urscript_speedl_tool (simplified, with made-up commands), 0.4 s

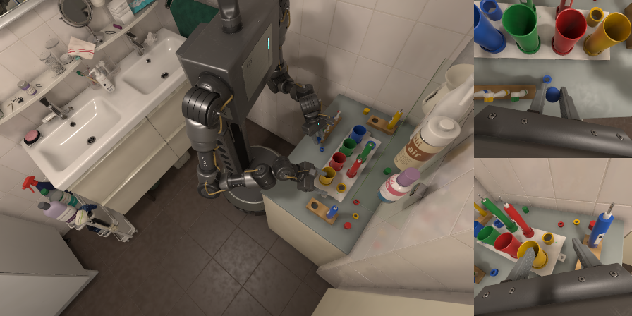R 210 968 365, 80 59 -11, -14 1 -99, 74. L 233 1011 599, 26 91 -32, -79 1 -61, 25. Base. Camera 1093, -14 88 46, 99 16 0

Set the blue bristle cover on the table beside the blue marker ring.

right: speedl(in_tool([0.000, 0.000, 0.000, -0.03, 0.00, 0.00]), a=5)
right: rq_move(83)
left: speedl(in_tool([-0.070, 0.050, 0.041, -0.14, -0.01, 0.30]), a=5)
left: rq_move(220)
set_base([0.000, 0.000, 0.000])
